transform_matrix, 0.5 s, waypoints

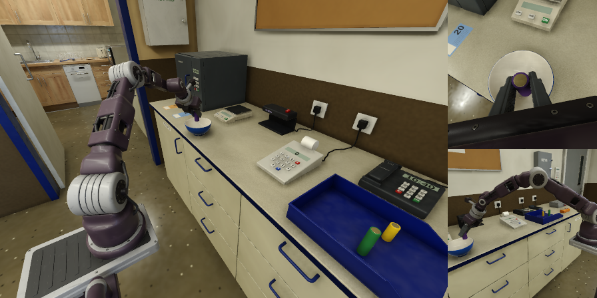R 578 494 131, 52 42 -74, 64 -77 0, 25. Camera 160 -386 509, 48 71 -53, 83 -56 0
matrix: 0.572 0.636 0.517 0.578 0.475 -0.772 0.423 0.494 0.669 0.003 -0.744 0.131; gripper: 0.025

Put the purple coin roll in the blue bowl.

matrix: 0.570 0.637 0.519 0.580 0.470 -0.771 0.431 0.501 0.674 -0.002 -0.738 0.129; gripper: 0.000
